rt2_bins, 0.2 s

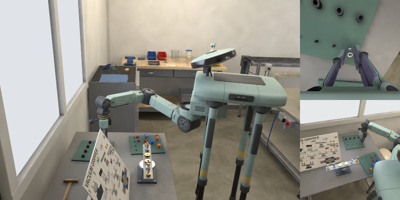R 737 114 46, 0 0 -100, 44 -90 0, 25. Base. Camera 183 1428 860, 19 -91 -36, -98 -21 4

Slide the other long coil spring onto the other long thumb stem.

0 128 128 125 128 128 128 203 128 128 128
